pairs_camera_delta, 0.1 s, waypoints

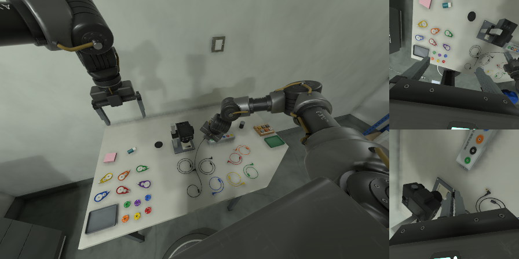R 65 43 786, -24 33 91, 80 59 -1, 6. L -246 -44 487, 0 70 72, 92 -28 27, 110. Camera 728, 0 -70 -72

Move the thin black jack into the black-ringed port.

R: position x=+22 y=-9 z=+15 rotation rx=-8.1 ry=+2.6 rz=+6.2 grip=-6 | L: position x=+0 y=+0 z=+0 rotation rx=+0.0 ry=-0.3 rz=-0.3
